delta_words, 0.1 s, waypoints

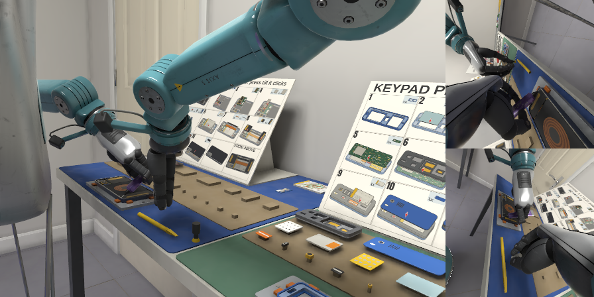R -95 206 581, 0 100 0, -6 0 100, 2, tips 17 38 124, 25 54 125, 6 55 124. L -155 213 714, 42 82 38, -68 0 73, 8, tips 17 -31 106, 18 -62 108, 6 -45 63. Base. Camera 252, 1 19 98, 100 -4 0

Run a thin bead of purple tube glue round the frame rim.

R right 1 close 2t500504499i499497499m500497498 L right 2 up 3 near 1 tipaway 0 close 8t499495498i502508496m500500500 B500500500
